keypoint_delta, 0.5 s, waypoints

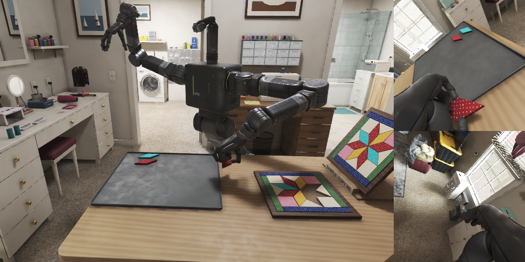R -434 40 1369, 0 100 0, -67 0 -74, 96, tips 15 -12 123, 21 106 124, 4 106 125, -13 107 122, -28 104 102. L 124 458 858, 0 100 4, 100 0 -6, 21, tips 16 -22 107, 17 -71 107, 6 -44 65, -10 -41 58, -22 -41 52. Base. Camera 514, 0 35 94, 100 -1 0

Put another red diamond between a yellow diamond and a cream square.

R501500500 L676501395476500518511501490t500497499i501504499m500501500r500501501l500500500 B500500500
